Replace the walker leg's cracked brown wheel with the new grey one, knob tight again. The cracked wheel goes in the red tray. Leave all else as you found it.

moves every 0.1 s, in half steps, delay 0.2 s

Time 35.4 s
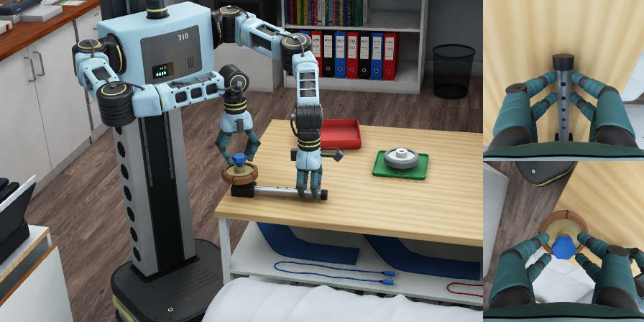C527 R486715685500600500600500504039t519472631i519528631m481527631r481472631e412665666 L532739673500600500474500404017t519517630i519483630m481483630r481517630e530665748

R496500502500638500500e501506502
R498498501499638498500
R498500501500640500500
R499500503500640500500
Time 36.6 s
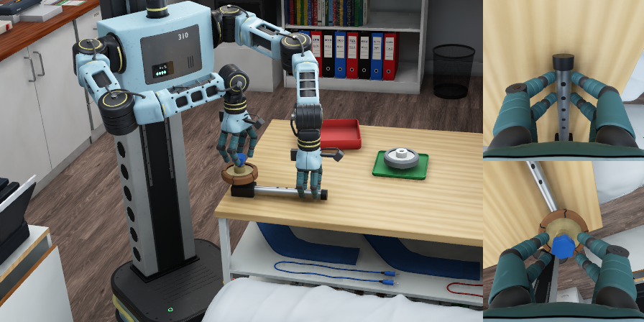C527 R486715685500600500425500434039t519472631i519528631m481527631r481472631e412671667 L532739673500600500474500404017t519517630i519483630m481483630r481517630e530665748

R498498501500504500500
hold
hold
R497500504500498500500t500505500i500495500m500494500r500507499
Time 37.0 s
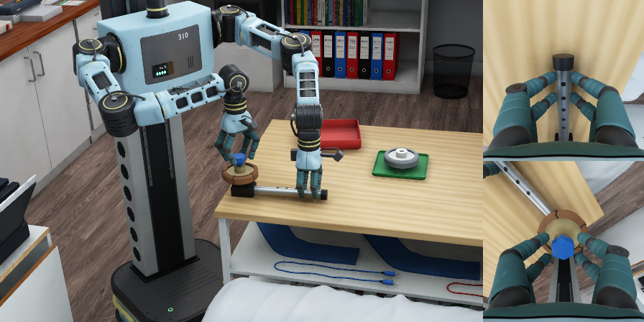C527 R486715685500600500417500445039t519472631i519528631m481527631r481472631e412671667 L532739673500600500474500404017t519517630i519483630m481483630r481517630e530665748

Rt500511500i500488500m500488500r500513499
R497500504500496500500t500511500r500512500
Rt500511500i500488500m500489500r500511500
R499500503500496500500t500504499i500493498m500492498r500507498
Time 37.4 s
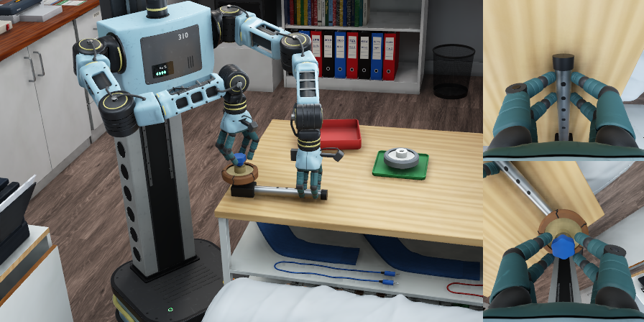C527 R486715685500600500417500444026t519479631i519521631m481520631r481480631e412672667 L532739673500600500474500404017t519517630i519483630m481483630r481517630e530665748

R499502503500490500500t500510496i500483493m500483493r500516493e502494499
R499502503500452500500t500513494i500478489m500480490r500520490e501488497
R498500501500410500500m500482491r500518491
R499498503500378500500t499513495i500478490r500516493
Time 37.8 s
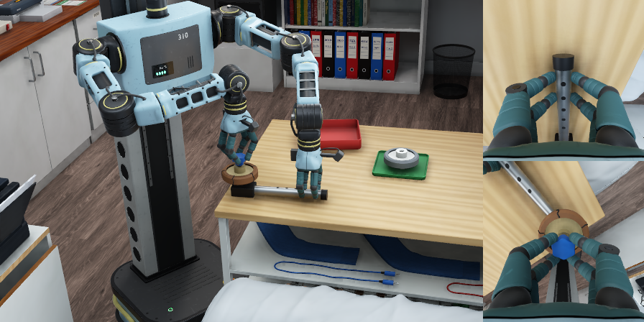C527 R486715685500600500420500440014t519485630i519515630m481512630r481488629e412671667 L532739673500600500474500404017t519517630i519483630m481483630r481517630e530665748

R498498501500366500500t499515494i500475488m500481491r500519491
R499498503500362500500t499517493i500473486m500478489r500522489
R498498501500360500500t499518491i500470483m500476486r500524486e500482496
R499498503500360500500m500476486r500523487
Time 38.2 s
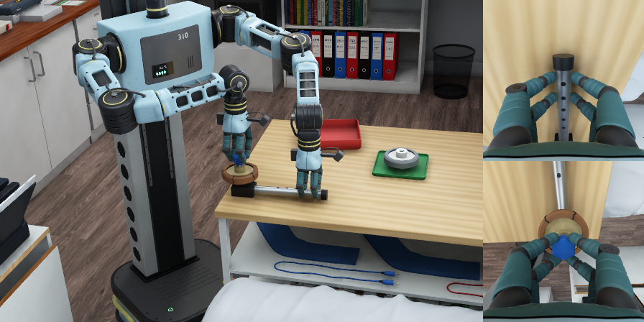C527 R486715685500600500488500401012t519486630i519515630m481510629r481490629e412669667 L533739673500600500474500404017t519517630i519483630m481483630r481517630e530665748

R498498501500362500500
R499498503501362502500
R499498503501362502500
R499498503502362499500
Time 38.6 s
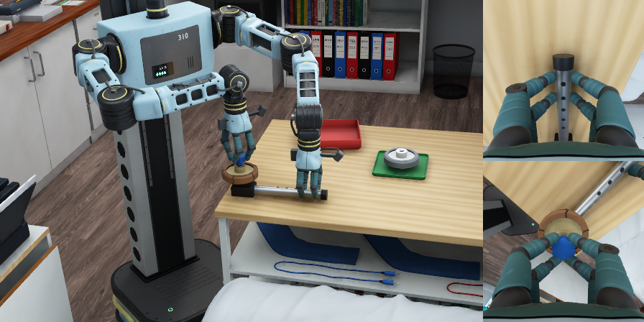C527 R486715685500600499565500424011t519487629i519514630m481510629r481490629e412666666 L532739673500600500473500404017t519517630i519483630m481483630r481517630e530665748

R498498501502362499500e499490498
R496498502500360500500
R496498502500360500500
R497498504500360500500
